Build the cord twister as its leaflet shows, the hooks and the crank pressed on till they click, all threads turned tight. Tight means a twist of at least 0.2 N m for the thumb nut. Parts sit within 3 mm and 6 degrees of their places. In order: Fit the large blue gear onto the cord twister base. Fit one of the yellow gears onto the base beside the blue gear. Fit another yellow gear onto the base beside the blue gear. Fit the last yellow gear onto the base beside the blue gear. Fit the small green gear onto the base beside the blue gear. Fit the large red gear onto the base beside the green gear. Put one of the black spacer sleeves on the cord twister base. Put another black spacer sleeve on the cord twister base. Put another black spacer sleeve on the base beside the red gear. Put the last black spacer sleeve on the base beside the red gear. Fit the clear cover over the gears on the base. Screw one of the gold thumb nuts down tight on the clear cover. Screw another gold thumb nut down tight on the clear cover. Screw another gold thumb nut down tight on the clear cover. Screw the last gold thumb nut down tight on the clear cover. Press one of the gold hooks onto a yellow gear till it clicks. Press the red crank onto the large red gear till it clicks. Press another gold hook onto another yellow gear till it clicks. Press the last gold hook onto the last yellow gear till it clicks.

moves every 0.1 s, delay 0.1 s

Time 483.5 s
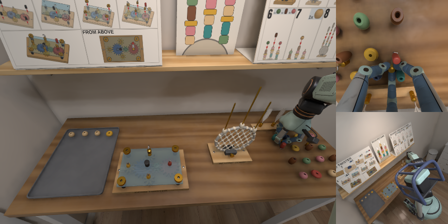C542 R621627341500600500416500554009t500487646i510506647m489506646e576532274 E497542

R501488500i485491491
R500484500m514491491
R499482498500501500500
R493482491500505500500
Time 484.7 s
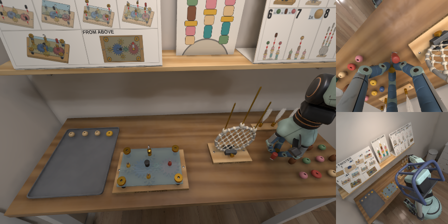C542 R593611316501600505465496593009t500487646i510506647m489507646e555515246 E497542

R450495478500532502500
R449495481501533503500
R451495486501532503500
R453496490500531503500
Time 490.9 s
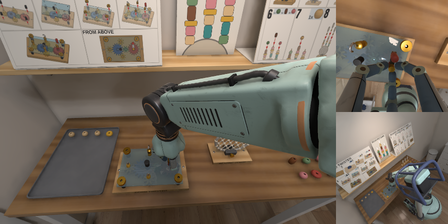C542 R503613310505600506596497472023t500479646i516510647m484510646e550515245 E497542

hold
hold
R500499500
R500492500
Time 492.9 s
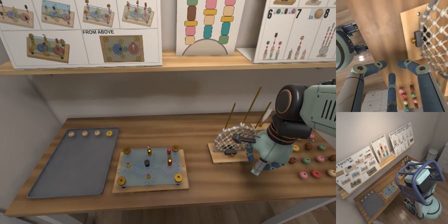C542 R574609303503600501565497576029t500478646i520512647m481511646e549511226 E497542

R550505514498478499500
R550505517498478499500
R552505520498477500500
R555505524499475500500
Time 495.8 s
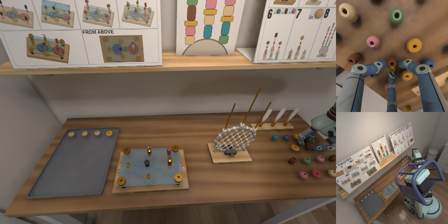C542 R648627337500600500459500591029t500478646i520511647m481511646e590540277 E497542

hold
R499501499t500504500i496498500m503498500
hold
Rt500504500i496497500m503498500
Rt500504500i496497500m504498500
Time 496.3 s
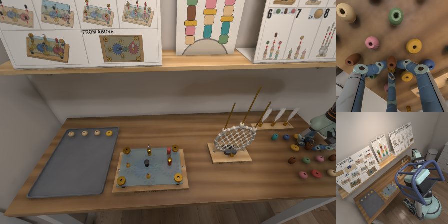C542 R647627336500600500459500591023t500481646i517510647m483510646e590540277 E497542

Rt500504500i496497500
Rt500504500i496497500m504498500
Rt500504500i496497500m504498500
Rt500504500i496498500m504498500
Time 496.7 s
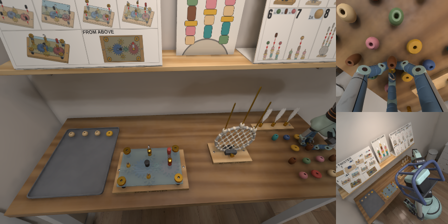C542 R647627336500600500459500591014t500486646i513507647m486508646e590540277 E497542

Rt500499500i499500500m500499500
Rt500503498i494497497m505497497
R500501500t500508496i490494494m510494494
R500495500t500511495i487492492m514492492
R500487500m513493493
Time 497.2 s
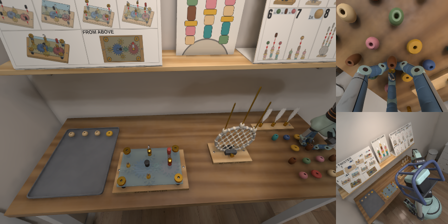C542 R647627336500600500459500591010t500487646i511506646m488507646e589540277 E497542

R500481500
R497478499
R488480495
R478483491
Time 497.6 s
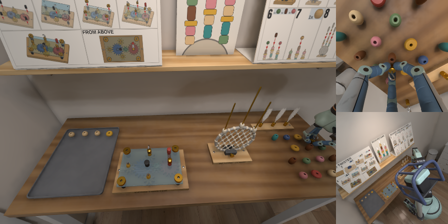C542 R647620336500600500459500591009t500488646i511506646m488507646e588538275 E497542

R465484486501501500500
R455485482
R448487479500501501500
R445490477
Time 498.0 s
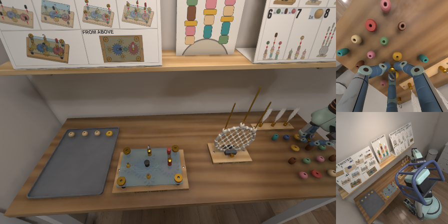C542 R633613330501600501460499592009t500488646i511506646m489507646e577528267 E497542

R443492476500501501500
R443493477
R441494478500501501500
R441496479
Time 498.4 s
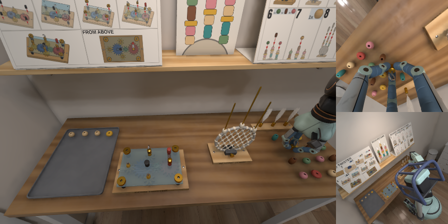C542 R608610320501600502461499592009t500488646i511506646m489507646e561517253 E497542

R441496480500501501500
R442496481
R445497484
R447497486
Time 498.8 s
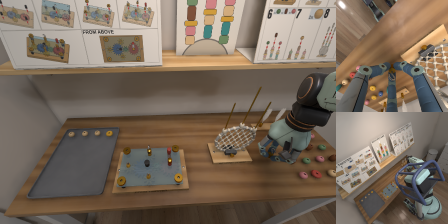C542 R583608311501600502463498593009t500488646i511506646m489507646e551513236 E497542

R446497488
R443497488
R441497490
R438497491
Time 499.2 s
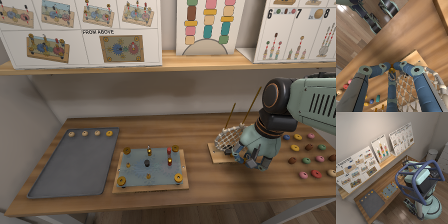C542 R559607305501600502463499593009t500488646i511506646m489507646e551511224 E497542

R438498493500499502500
R437498494
R436498495
R435498495499499501500
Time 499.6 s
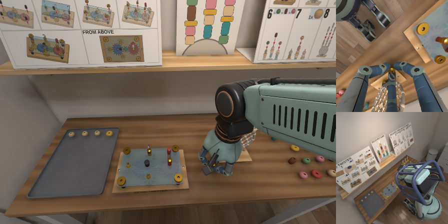C542 R533606301501600502462499593009t500488646i511506646m489507646e558511224 E497542

R436499496499498501500
R435500497
R437501497499499502500
R444502498499499502500
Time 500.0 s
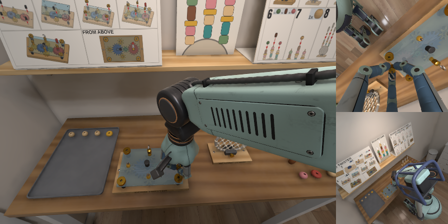C542 R506605299501600501461499592009t500488646i511506646m489507646e557513236 E497542

R456505499
R469508499500499501500
R484507500
R494505500
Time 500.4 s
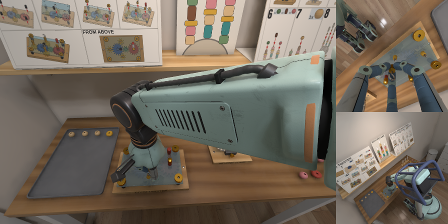C542 R487607298501600500459500591009t500488646i511506646m489507646e548515245 E497542

R499503500
hold
hold
hold
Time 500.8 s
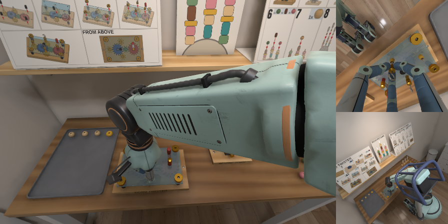C542 R485609298500600501459500591009t500488646i511506646m489507646e547515246 E497542

R500502500499500500500
R500505500498500499500
R500506500498500498500
R499505500498500498500
R500506500
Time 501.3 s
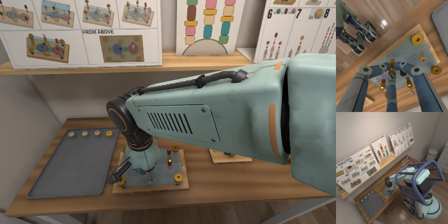C542 R485611298502600498459503591009t500488646i511506646m489507646e545516248 E497542

R500507500
R500507500
R500505500
R500503500
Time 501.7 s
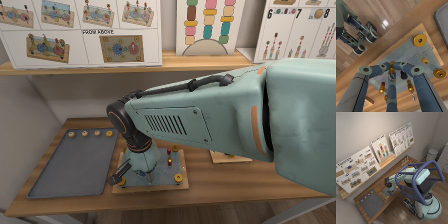C542 R485613298503600497459504591009t500488646i511506646m489507646e544516249 E497542

R500502500
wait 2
R500502500t500516491i480488487m519489488
R500503500t500523485i472483477m528484478
R500504501t500524484i471483476m529484477
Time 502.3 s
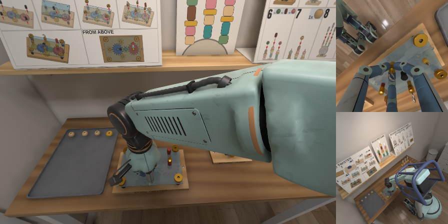C542 R485614298502600497459503591009t500488646i511506646m489506646e544516249 E497542

R500505501t500523485
R500507500m528486478
R500508500m528486479
R500510500
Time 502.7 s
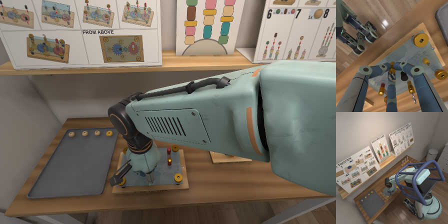C542 R485615299502600498459503591007t500489645i510506645m489505645e544517250 E497542

R500510500
R500510500t500522486m528485478
R500511500
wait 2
R500506500t500521487i473484479m527487480
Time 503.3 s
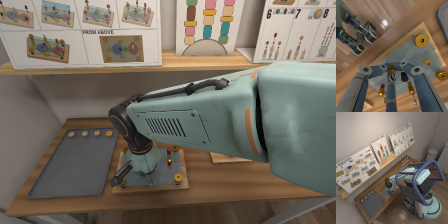C542 R485615299502600498459503591007t500489645i510506645m489504644e544517250 E497542

R500502500t500519489i475486482m524488483
R500500500t500517490i477487484m522490485
R500497500t500516491i478487485m521490486
R500497500t500515491i479488486m520491487
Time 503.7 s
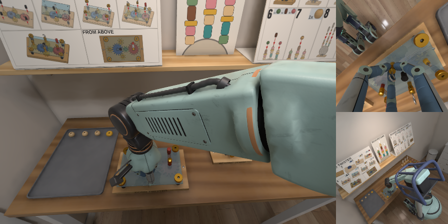C542 R485614298502600497459503591008t500489645i510506645m489504645e544516249 E497542

R500497500t500515492
Rt500514492i480488487m519491488
Ri481488487
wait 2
Rt500507497i490494495m510496495
Rt500501500i499500500m501500500
Rt500498500i502501500m498501500
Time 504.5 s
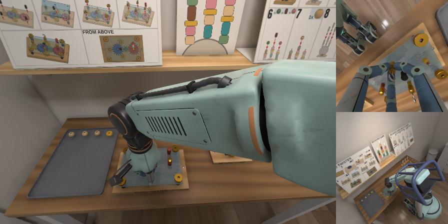C542 R485614298502600497459503591009t500488646i511506646m488504645e544516249 E497542

Rt500496499i503502499m497502499
Rt500492499i506504499m494504499
Rt500492500i507504500m494505500
Rm496504501
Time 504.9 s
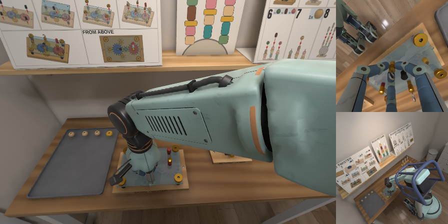C542 R485613298502600497459503591017t500483645i514509645m485506645e544516249 E497542

Rt500498501i503501501m498503501
R500500500
hold
R500496500
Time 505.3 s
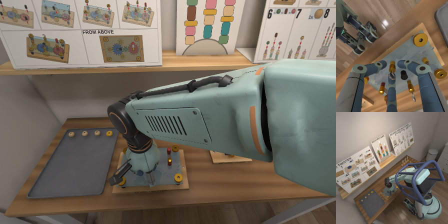C542 R485613298502600497459503591028t500478646i520511646m481511646e544516249 E497542

R500489500
R500483500
R500480500
R503478500
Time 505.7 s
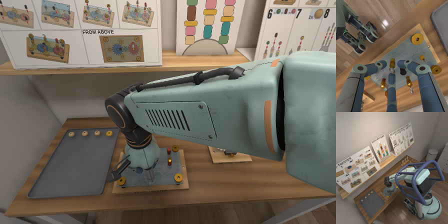C542 R485608298502600497459503591029t500478646i520511646m481511646e546516248 E497542

R509476501501500500500
R520481502502500499500
R533491503502500499500
R545500504503500499500
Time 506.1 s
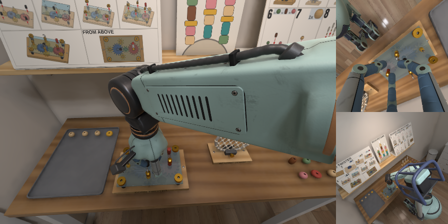C542 R494599299503600500459501591029t500478646i520511646m481511646e553514242 E497542

R554505504504501498500
R560508504504501498500
R560509504504500498500
R561509504504500498500
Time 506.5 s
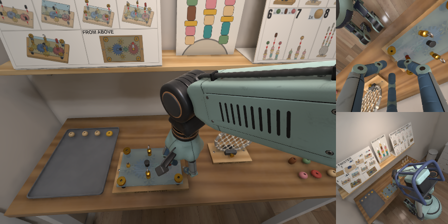C542 R519603301504600505460497591029t500478646i520511646m481511646e560512229 E497542

R561509505504500498500
R562509506504500497500
R562509506504500497500
R561509507504500497500
